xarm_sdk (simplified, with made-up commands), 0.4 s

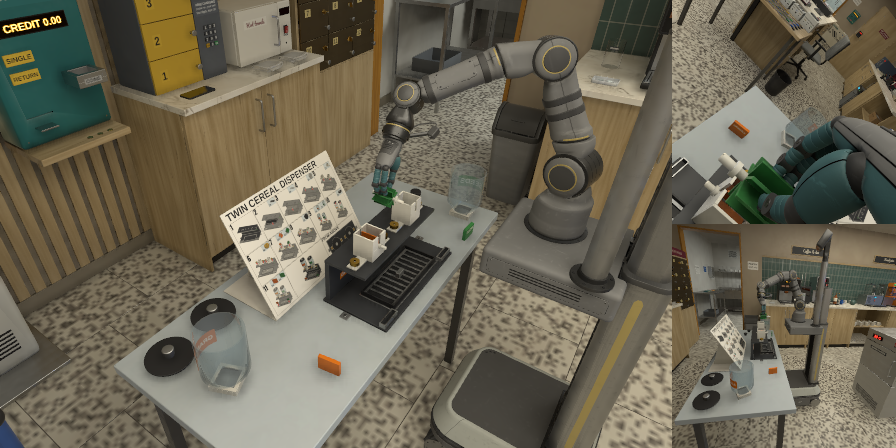R 402 266 311, -4 6 -100, -1 100 6, 11, tips 13 28 104, 17 52 105, 4 52 105. Base. Camera -77 1111 887, 49 -66 -57, -81 -59 -1
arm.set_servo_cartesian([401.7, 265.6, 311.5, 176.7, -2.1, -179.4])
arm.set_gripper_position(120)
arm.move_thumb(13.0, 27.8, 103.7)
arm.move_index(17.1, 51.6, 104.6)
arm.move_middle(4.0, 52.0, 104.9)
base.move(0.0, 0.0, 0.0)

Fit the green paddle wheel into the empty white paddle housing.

arm.set_servo_cartesian([413.4, 157.0, 289.9, 175.9, -2.8, -179.3])
arm.set_gripper_position(0)
arm.move_thumb(13.9, 37.2, 100.7)
arm.move_index(16.9, 44.7, 102.3)
arm.move_middle(3.3, 48.5, 103.3)
